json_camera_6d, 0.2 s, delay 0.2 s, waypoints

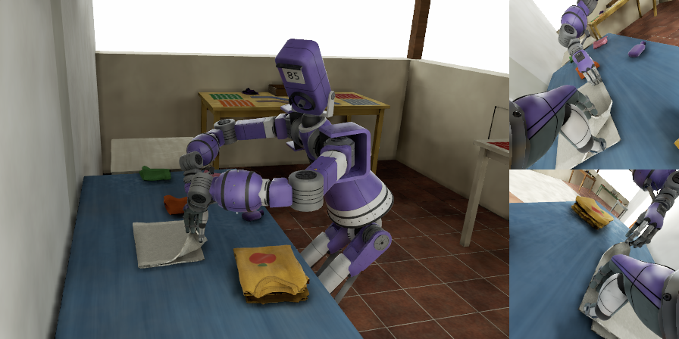R -209 188 1691, -7 95 31, 28 32 -90, 30, tips 15 24 124, 21 69 125, 4 69 125, -13 70 122. L -177 202 1441, -4 94 33, 34 32 -88, 48, tips 15 -16 124, 22 -78 126, 4 -79 125, -13 -79 122. Base. Camera 1560, 5 -94 -32
{"right": {"position": [-0.209, 0.188, 1.691], "rotation": [0.957, -0.023, 0.291, 0.282, 0.321, -0.904], "gripper": 0.030, "thumb": [0.015, 0.024, 0.124], "index": [0.021, 0.069, 0.125], "middle": [0.004, 0.069, 0.125], "ring": [-0.013, 0.070, 0.122]}, "left": {"position": [-0.177, 0.202, 1.441], "rotation": [0.940, -0.073, 0.333, 0.338, 0.323, -0.884], "gripper": 0.048, "thumb": [0.015, -0.016, 0.124], "index": [0.022, -0.078, 0.126], "middle": [0.004, -0.079, 0.125], "ring": [-0.013, -0.079, 0.122]}, "base": [0.000, 0.000, 0.000]}

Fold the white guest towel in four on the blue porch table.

{"right": {"position": [-0.209, 0.193, 1.693], "rotation": [0.956, -0.023, 0.291, 0.283, 0.321, -0.904], "gripper": 0.030, "thumb": [0.015, 0.024, 0.124], "index": [0.021, 0.069, 0.125], "middle": [0.004, 0.069, 0.125], "ring": [-0.013, 0.070, 0.122]}, "left": {"position": [-0.177, 0.202, 1.441], "rotation": [0.939, -0.078, 0.335, 0.342, 0.322, -0.883], "gripper": 0.048, "thumb": [0.015, -0.016, 0.124], "index": [0.022, -0.078, 0.126], "middle": [0.005, -0.079, 0.125], "ring": [-0.013, -0.079, 0.122]}, "base": [0.000, 0.000, -0.001]}
